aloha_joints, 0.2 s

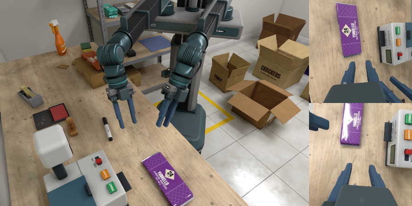R joints 1 189 189 15 -76 -48, 890 -128 157, 25 25 -94, 71 -71 0, 36. L joints -9 149 185 10 -62 53, 881 -6 174, 44 -23 -87, 60 -64 48, 22. Torso joints 792. Camera 1375 73 692, -74 -16 -65, -22 98 1
[-0.165, 0.149, 0.185, 0.179, -1.078, 0.917, 0.27, 0.020, 0.189, 0.189, 0.261, -1.323, -0.841, 0.45, 0.792]

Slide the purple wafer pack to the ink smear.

[-0.118, 0.150, 0.185, 0.221, -1.056, 0.852, 0.27, -0.036, 0.198, 0.198, 0.268, -1.287, -0.785, 0.45, 0.791]
